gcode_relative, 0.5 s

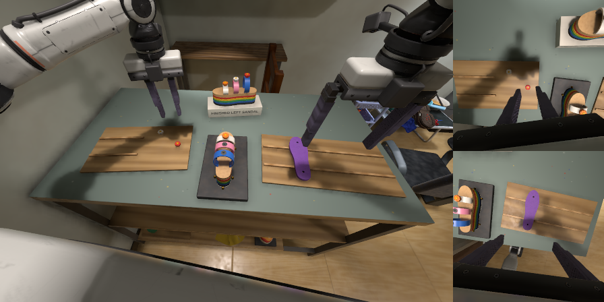R 430 -189 196, 0 0 -100, 12 -99 0, 128. L 528 260 140, -1 0 -100, 36 -93 0, 39. Base. Head 10 52. Camera 144 13 470, 61 11 -78, 17 -98 0

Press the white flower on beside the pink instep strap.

T2 G91 G1 X16.0 Y75.5 Z-41.5 A0.5 B0.0 C6.3 S38.6
